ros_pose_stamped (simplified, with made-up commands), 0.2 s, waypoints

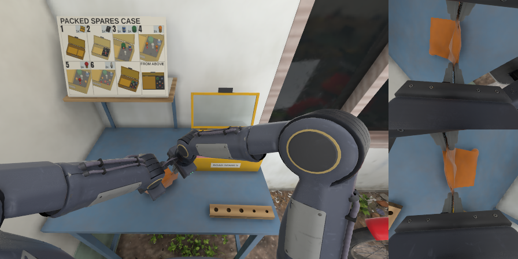R 443 75 137, 23 30 -92, 71 60 37, 3. L 373 158 136, 33 18 -93, -71 -59 -37, 2. Base. Head 0 41. Camera 56 1 696, 75 0 -66, 0 -100 0
right_pose: {position: {x: 0.4433, y: 0.0747, z: 0.1369}, orientation: {x: 0.408, y: 0.892, z: 0.188, w: 0.045}}
right_gripper: {position: 0.0029}
left_pose: {position: {x: 0.3730, y: 0.1576, z: 0.1362}, orientation: {x: -0.885, y: 0.423, z: -0.114, w: 0.154}}
left_gripper: {position: 0.0024}
base: {forward: 0.0000, left: 0.0000, turn_left: 0.000}
head: {pan: 0.001, tilt: 0.722}

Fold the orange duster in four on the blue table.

right_pose: {position: {x: 0.4324, y: 0.0662, z: 0.1212}, orientation: {x: 0.408, y: 0.892, z: 0.189, w: 0.045}}
right_gripper: {position: 0.0000}
left_pose: {position: {x: 0.3627, y: 0.1488, z: 0.1208}, orientation: {x: -0.885, y: 0.423, z: -0.117, w: 0.158}}
left_gripper: {position: 0.0042}
base: {forward: 0.0000, left: -0.0002, turn_left: 0.000}
